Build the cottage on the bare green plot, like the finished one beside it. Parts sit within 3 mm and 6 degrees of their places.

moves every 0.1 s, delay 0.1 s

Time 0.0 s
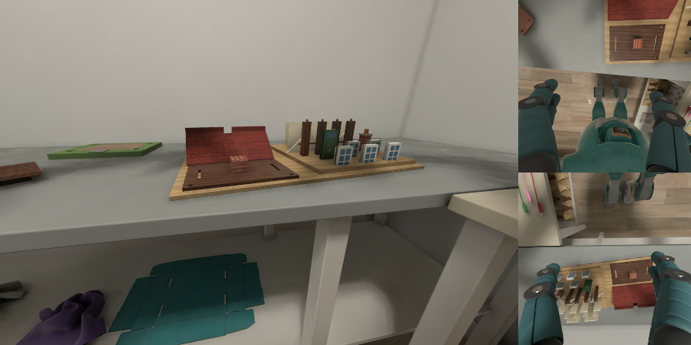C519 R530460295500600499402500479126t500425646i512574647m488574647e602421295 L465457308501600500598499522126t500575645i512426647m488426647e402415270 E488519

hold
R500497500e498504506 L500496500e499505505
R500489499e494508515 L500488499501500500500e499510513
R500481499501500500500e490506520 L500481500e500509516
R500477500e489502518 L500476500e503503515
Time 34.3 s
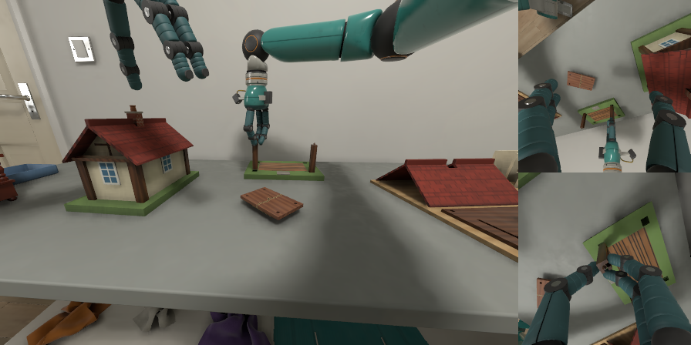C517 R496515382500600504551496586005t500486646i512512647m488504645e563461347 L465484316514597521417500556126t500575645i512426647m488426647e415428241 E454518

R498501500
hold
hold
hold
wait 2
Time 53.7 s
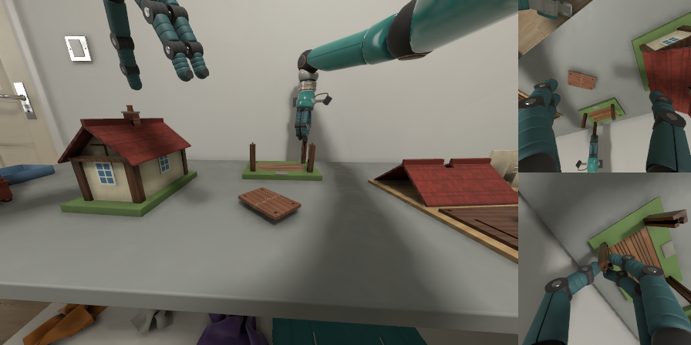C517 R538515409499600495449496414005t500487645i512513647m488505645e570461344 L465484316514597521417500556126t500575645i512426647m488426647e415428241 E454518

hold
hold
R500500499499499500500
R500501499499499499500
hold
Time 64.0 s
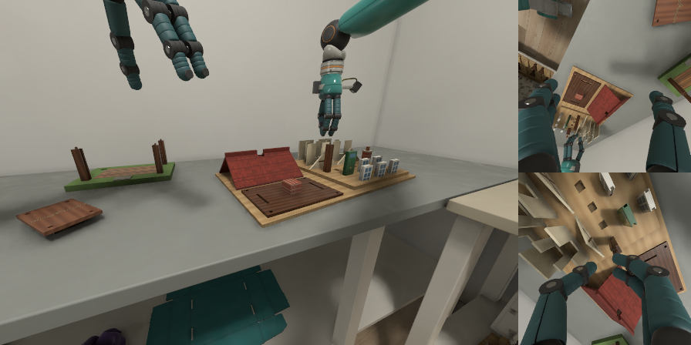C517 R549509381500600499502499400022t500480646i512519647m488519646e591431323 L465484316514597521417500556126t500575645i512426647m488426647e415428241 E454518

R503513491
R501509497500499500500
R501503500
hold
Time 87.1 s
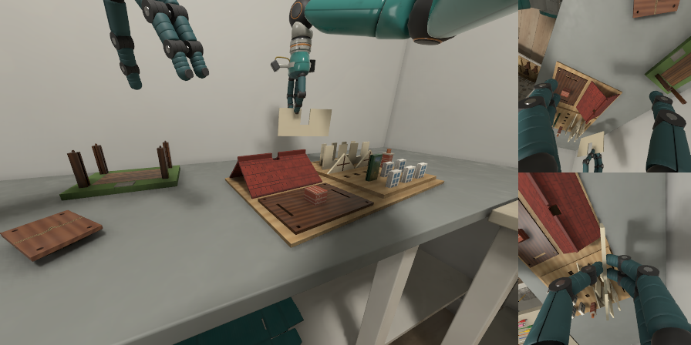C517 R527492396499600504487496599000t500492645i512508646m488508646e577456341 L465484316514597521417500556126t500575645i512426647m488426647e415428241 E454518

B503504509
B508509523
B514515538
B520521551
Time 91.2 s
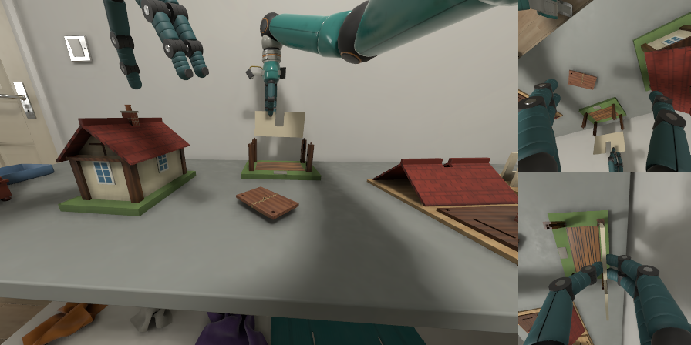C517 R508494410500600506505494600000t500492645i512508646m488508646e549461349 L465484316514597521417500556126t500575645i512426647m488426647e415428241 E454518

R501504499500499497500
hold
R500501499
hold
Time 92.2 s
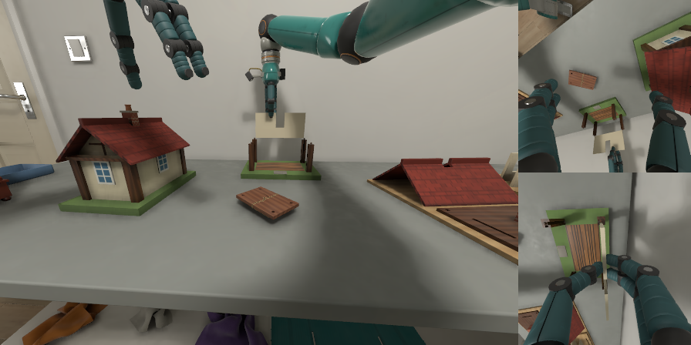C517 R508495409502600506504494600000t500492645i512508646m488508646e548461349 L465484316514597521417500556126t500575645i512426647m488426647e415428241 E454518

R499504501
R500506500
R500506500
R500505500
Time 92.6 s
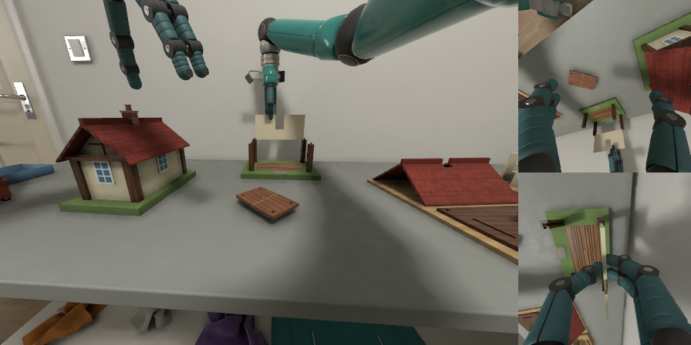C517 R508497410503600505505495600000t500492645i512508646m488508646e548462349 L465484316514597521417500556126t500575645i512426647m488426647e415428241 E454518

hold
R500501500
hold
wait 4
R500507500
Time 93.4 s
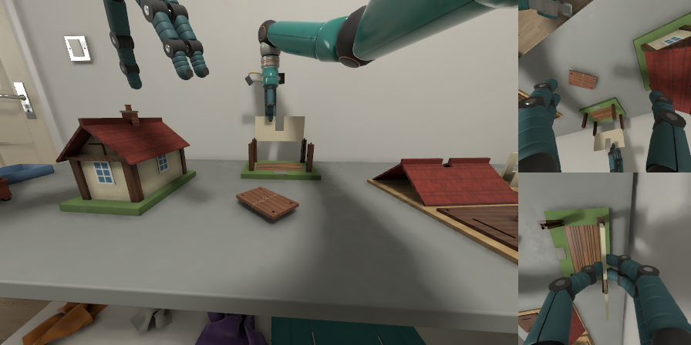C517 R508498410503600505505495600000t500492645i512508646m488508646e548463349 L465484316514597521417500556126t500575645i512426647m488426647e415428241 E454518

R500515500
R500520500
R500522500
R500523499
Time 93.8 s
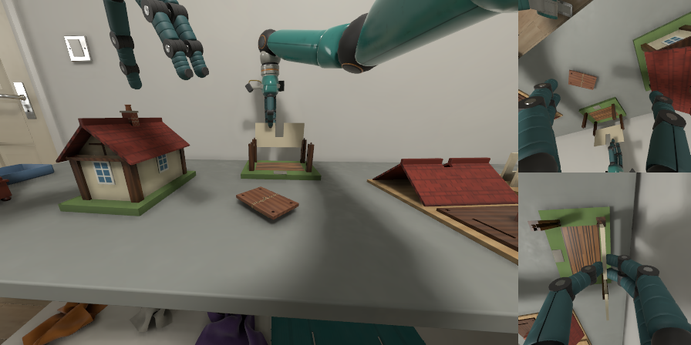C517 R507506410503600505505495600000t500492645i512508646m488508646e550466349 L465484316514597521417500556126t500575645i512426647m488426647e415428241 E454518

R500523499
R500522500
R500520500
R500514500
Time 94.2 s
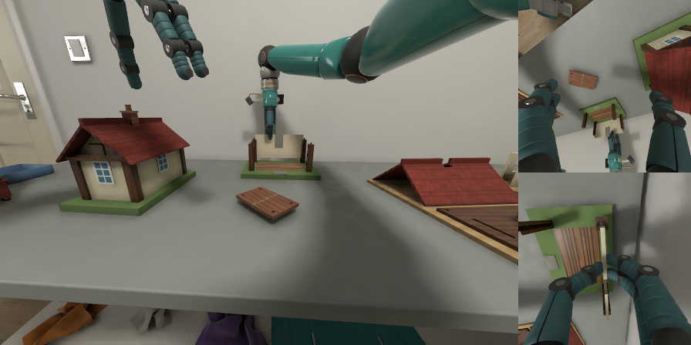C517 R507516409503600505505495600000t500492645i512508646m488508646e552471349 L465484316514597521417500556126t500575645i512426647m488426647e415428241 E454518

R500508500t500517491i500486493m500486494
Rt500506497i500495498m500495498
Rt500499500i500501500m500501500
Rt500498500i500502500m500502500
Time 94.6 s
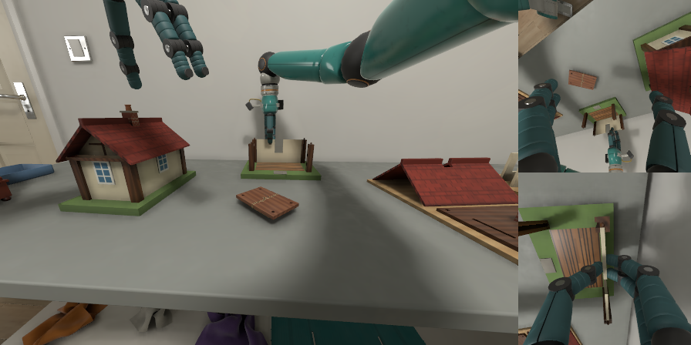C517 R507518409502600505505495600001t500490645i512509646m488508647e552472349 L465484316514597521417500556126t500575645i512426647m488426647e415428241 E454518

Rt500497500i500503500m500503500
Rt500496500i500504500m500504500
Rt500495500i500505500m500505500
Rt500497500
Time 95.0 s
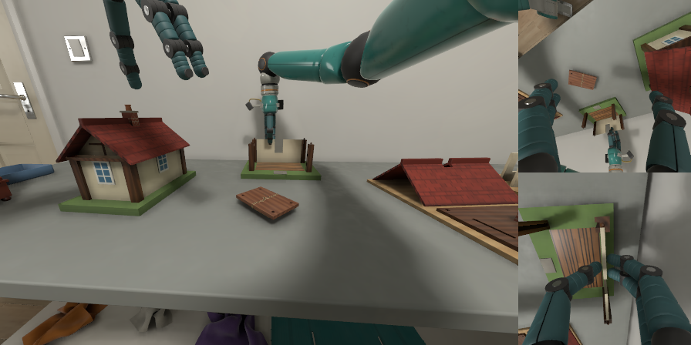C517 R507518409502600505505495600010t500486645i512513646m488513647e552472349 L465484316514597521417500556126t500575645i512426647m488426647e415428241 E454518

Rt500498500
hold
hold
hold
R500492500
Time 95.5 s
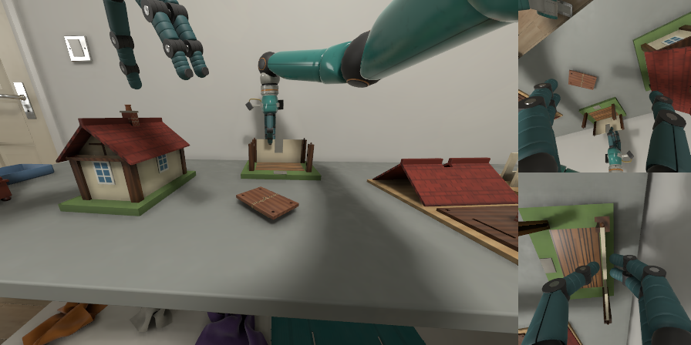C517 R507518409502600505505495600014t500484645i512515646m488515647e552472349 L465484316514597521417500556126t500575645i512426647m488426647e415428241 E454518

R503484500500499500500
R514478498500495500500
R527478496500491500500
R538486494499487500500
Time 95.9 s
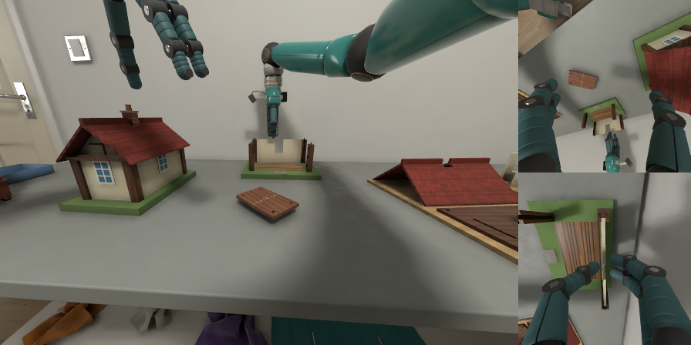C517 R514510409502600505498495600014t500484645i512515646m488515647e558468348 L465484316515597521417500556126t500575645i512426647m488426647e415428241 E454518

R544495493499485501500e543483488
R546499493499485501500e543482484
R543498493499485501500e536483485
R532499495499488500500e525485487
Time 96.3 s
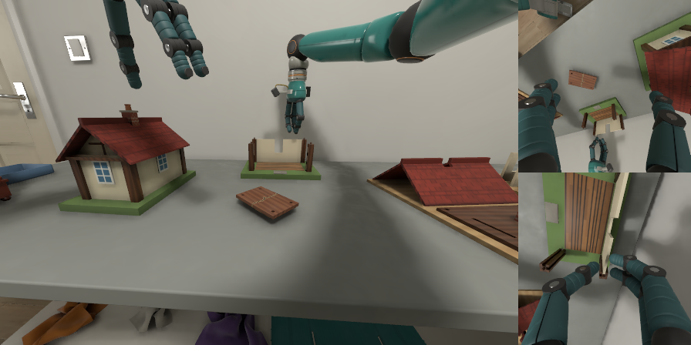C517 R533508406500600504476496597014t500484645i512515646m488515647e575461342 L465484316514597521417500556126t500575645i512426647m488426647e415428241 E454518

R521500497500493500500
R510500498500497500500
hold
hold
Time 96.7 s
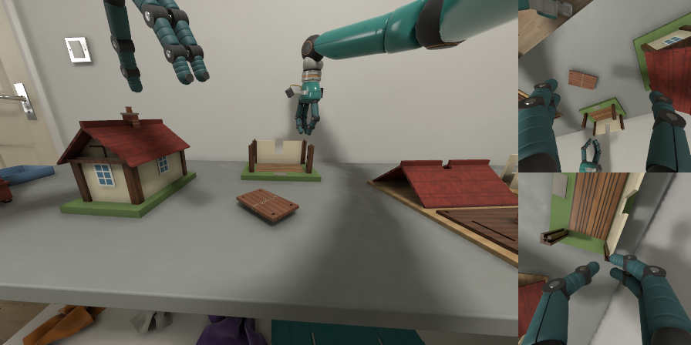C517 R539509405499600504469496595014t500484645i512515646m488515647e580458340 L465485316514597521417500556126t500575645i512426647m488426647e415428241 E454518

hold
B499500499
B495498491
B488495477
B479492462
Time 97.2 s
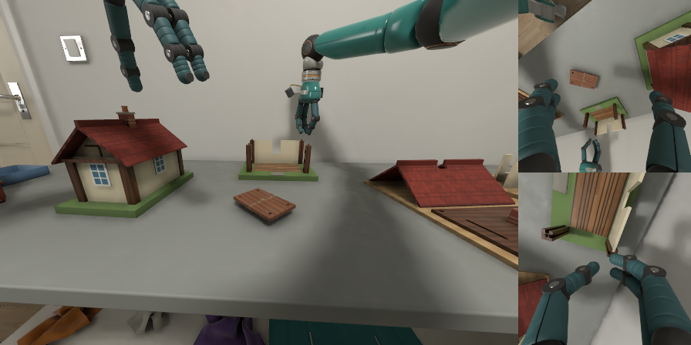C518 R539509405500600504469496595014t500484645i512515646m488515647e580458340 L465485316515597521417501556126t500575645i512426647m488426647e416428241 E454518

B472490449
B466489439
B463488433
B462488431
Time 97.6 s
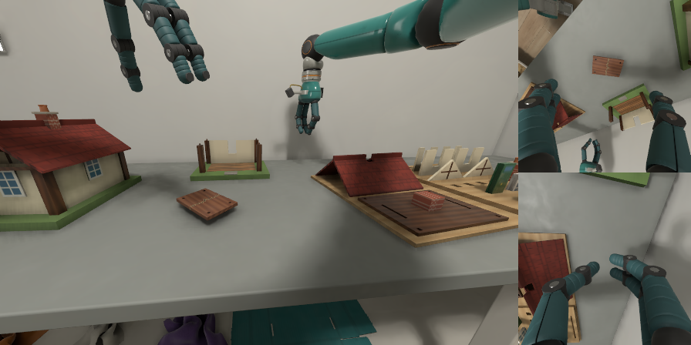C518 R539509405500600504469496595014t500484645i512515646m488515647e580458340 L465485316515597521417500556126t500575645i512426647m488426647e416428241 E454518

B464488434
R500500500 B468490441
B474491452
B481494465
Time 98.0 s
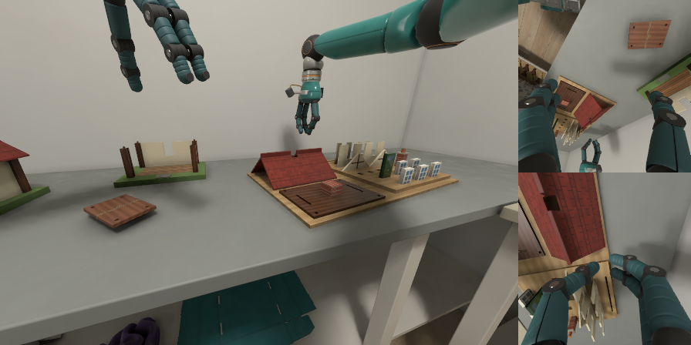C517 R539509405499600504469496595014t500484645i512515646m488515647e579458340 L465485316514597521417500556126t500575645i512426647m488426647e415428241 E454518

B490496481
hold
hold
hold
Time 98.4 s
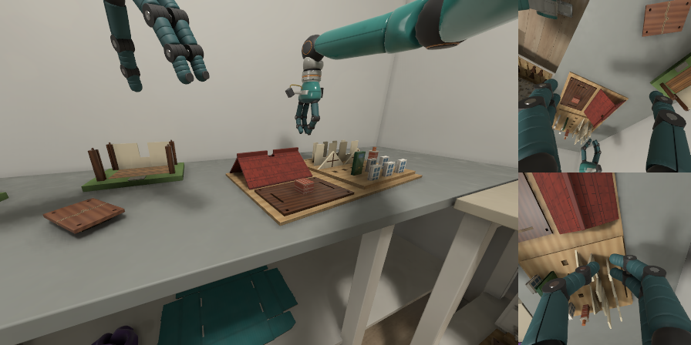C518 R539509405499600504469496595014t500484645i512515646m488515647e580458340 L465485316514597521417500556126t500575645i512426647m488426647e416428241 E454518

hold
hold
hold
hold
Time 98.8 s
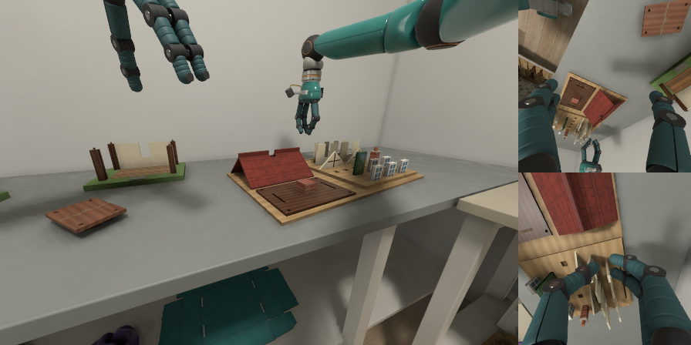C517 R539509405499600504469496595014t500484645i512515646m488515647e579458340 L465485316514597521417500556126t500575645i512426647m488426647e415428241 E454518

R508501498500497500500
R518504496500494500500
R528507494499491501500
R533510492499488501500
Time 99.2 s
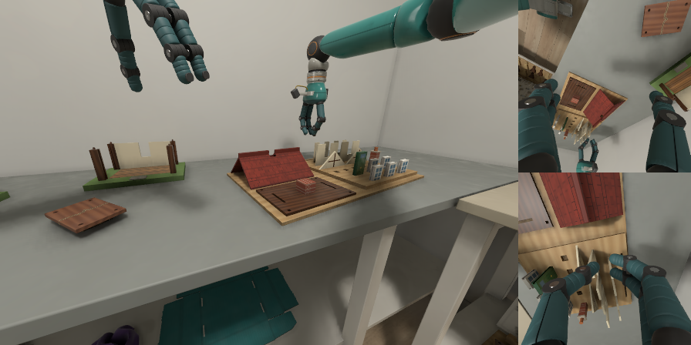C517 R546511403499600503462496592014t500484645i512515646m488515647e584452336 L465485316514597521417500556126t500575645i512426647m488426647e415428241 E454518

R525512494500491501500
R513513497500495500500
R505510499499498500500
hold
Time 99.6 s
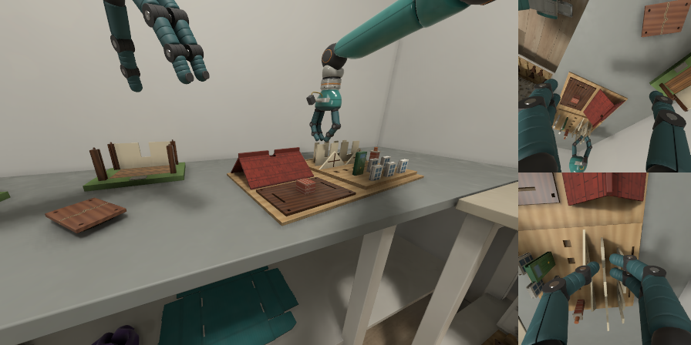C517 R553516402498600503453496588014t500484645i512515646m488515647e586445333 L465485316514597521417500556126t500575645i512426647m488426647e415428241 E454518

hold
hold
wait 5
R499500500
hold
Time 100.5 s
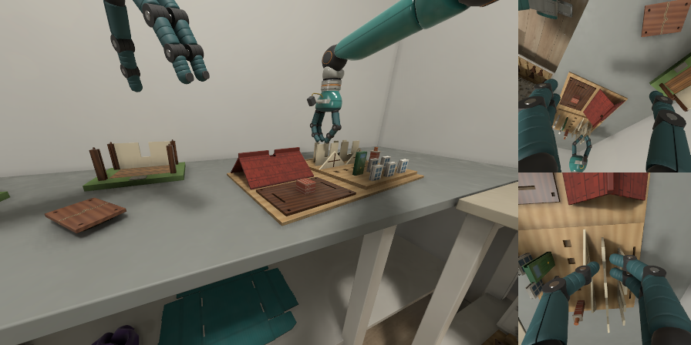C517 R553516402498600503453497588014t500484645i512515646m488515647e586446333 L465485316514597521417500556126t500575645i512426647m488426647e415428241 E454518

hold
hold
R500505500
R500510500
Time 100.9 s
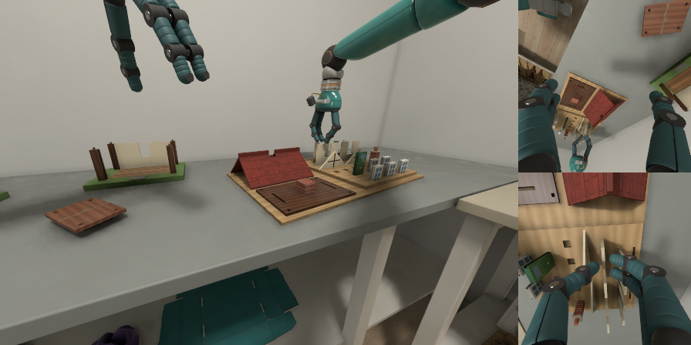C517 R553517402498600503453497588014t500484645i512515646m488515647e586446333 L465485316514597521417500556126t500575645i512426647m488426647e415428241 E454518

R500513500
R500512500
R500507499
hold
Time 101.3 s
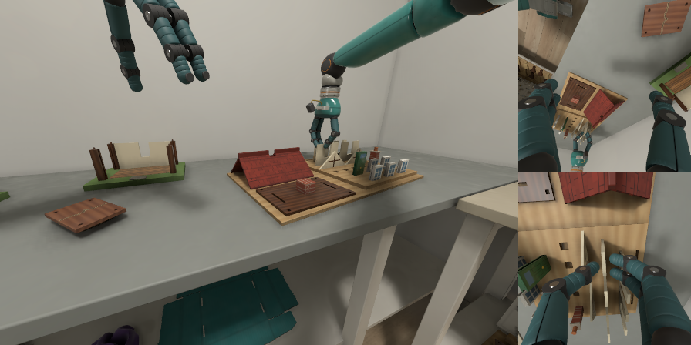C517 R553522401498600502453497588014t500484645i512515646m488515647e586448334 L465485316514597521417500556126t500575645i512426647m488426647e415428241 E454518

hold
Rt500504500i500496500m500496500
Rt500505500m500495500
Ri500496500m500495500
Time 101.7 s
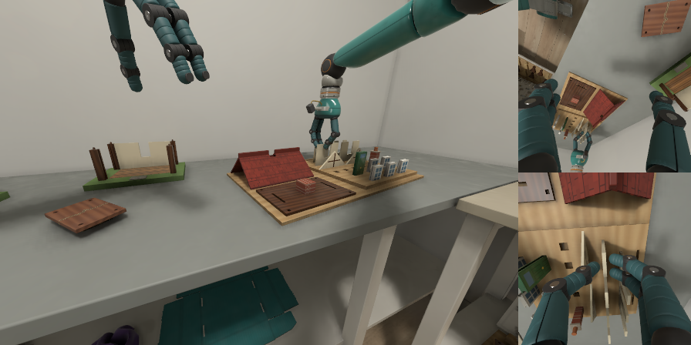C517 R553521401498600503453497588009t500487645i512513646m488512647e586448334 L465485316514597521417500556126t500575645i512426647m488426647e415428241 E454518

Rt500505500i500495500m500494500
Rt500505500m500495500
Rt500502500i500495500m500497500
Ri500499500m500498499
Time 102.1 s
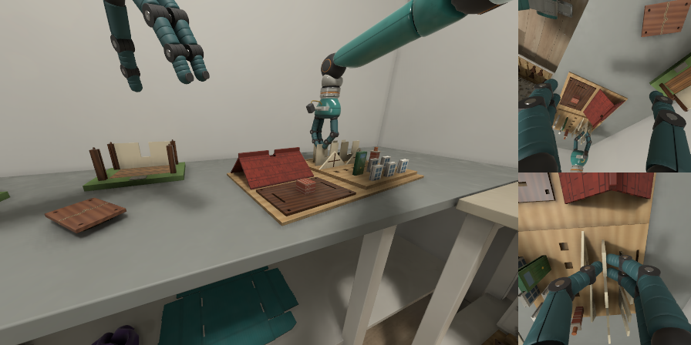C517 R553521401498600503453497588002t500490646i512509647m488509648e586448334 L465485316514597521417500556126t500575645i512426647m488426647e415428241 E454518

Rt500505497i500497498m500495497
Rt500508496i500496497m500494497
Ri500496498
Rm500494498
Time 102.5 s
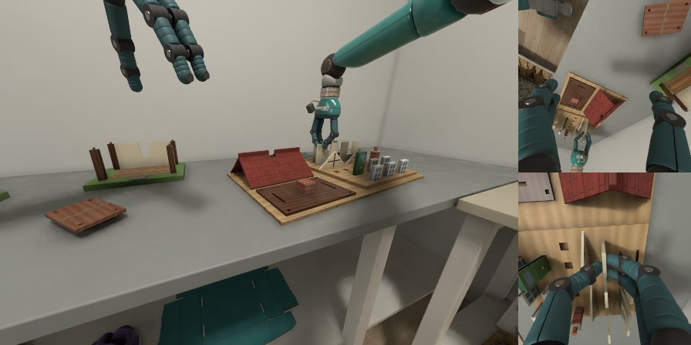C517 R553521401498600503453497588001t500491645i512509646m488509647e586448334 L465485316514597521417500556126t500575645i512426647m488426647e415428241 E454518

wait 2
R500495500
R499488500
R498480499500499500500
R495474497500497500500
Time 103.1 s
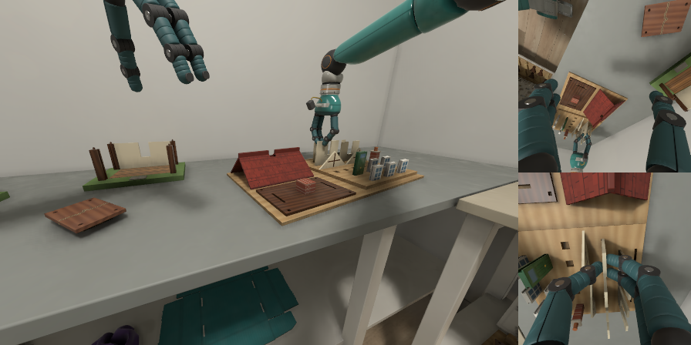C517 R553517401498600503453497588001t500491645i512509646m488508647e586445333 L465485316514597521417500556126t500575645i512426647m488426647e415428241 E454518

R487467493500493500500
R480463488500489500500
R474465484500486499500
R470472482500484499500
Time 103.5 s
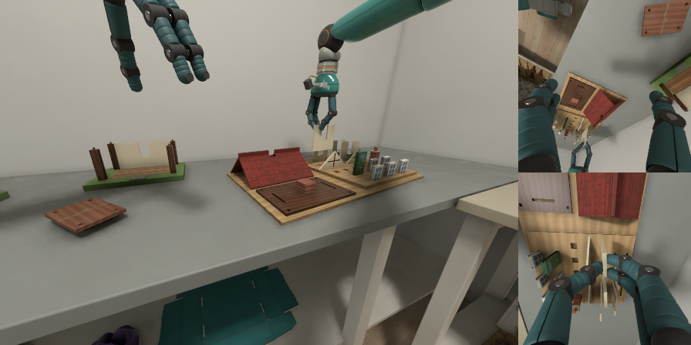C517 R545501396498600503440496580001t500491645i512509646m488508647e585440331 L465485316514597521417500556126t500575645i512426647m488426647e415428241 E454518

R468480482500483500500
R468486482499483500500
R468490481499483500500
R468493482500484500500
